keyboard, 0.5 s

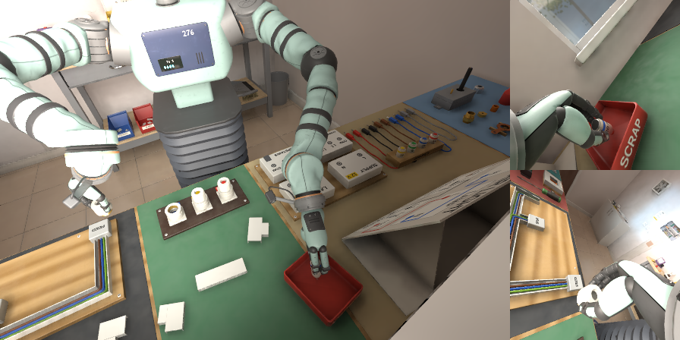R -385 422 365, 0 100 0, -92 0 40, 28, tips 13 18 104, 18 58 105, 3 59 105. L 78 532 262, 6 95 -31, -16 31 94, 18, tips 11 -22 105, 17 -52 106, 3 -52 105. Base. Camera 584, -6 69 72, 100 9 0

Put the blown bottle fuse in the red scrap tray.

R> x15 L> r11 w2 z27 thumb 1 13 0 index 0 -15 0 middle 0 -15 0
